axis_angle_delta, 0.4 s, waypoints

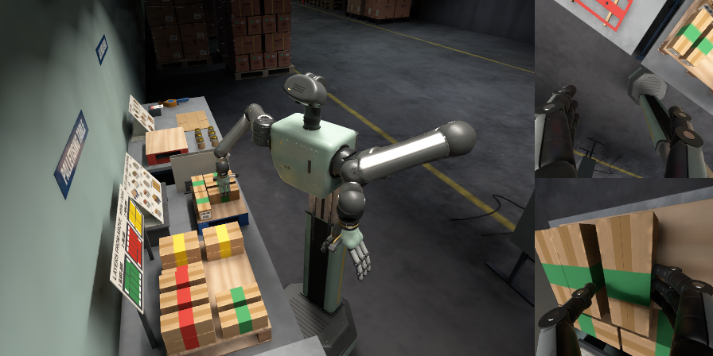R 11 -679 181, -20 -34 -92, 44 80 -39, 80, tips 0 -49 145, 23 48 147, 0 48 147, -23 49 147. L 331 354 551, 0 0 -100, 0 -100 0, 126, tips 0 76 145, 23 -74 147, 0 -74 147, -23 -74 147. Base. Camera 1024 720 1364, -59 -59 -55, -69 72 -3

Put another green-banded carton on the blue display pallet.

right position: -1.1 -2.0 0.0; rotation: -0.99 0.15 -0.02 0.4; gripper: 7.9; thumb: 0.0 -0.1 0.0; index: 0.0 -0.2 0.0; middle: 0.0 -0.2 0.0; ring: 0.0 -0.3 -0.1
left position: 0.0 0.0 0.0
base: 0.0 0.0 0.0
